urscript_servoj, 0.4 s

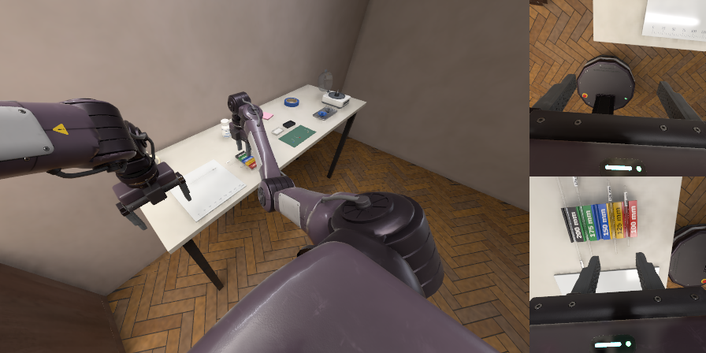R joints 48 14 23 63 -21 -114 -96, 610 -443 107, 0 0 -100, -100 0 0, 48. L joints 141 -11 -136 89 -32 50 -163, 475 -66 196, 0 0 -100, 0 -100 0, 110. Torso joints 716. Camera 113 -60 588, 48 -50 -72, -72 -70 0
servoj([0.8449, 0.2447, 0.4037, 1.1047, -0.3591, -1.9887, -1.6824]) # right
rq_move(145) # right
servoj([2.4610, -0.1971, -2.3676, 1.5514, -0.5502, 0.8808, -2.8514]) # left
rq_move(0) # left
set_torso([0.716])

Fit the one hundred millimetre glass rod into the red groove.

servoj([0.9059, 0.2637, 0.3866, 1.0539, -0.3554, -2.0001, -1.6819]) # right
rq_move(138) # right
servoj([2.4617, -0.1965, -2.3671, 1.5524, -0.5503, 0.8806, -2.8510]) # left
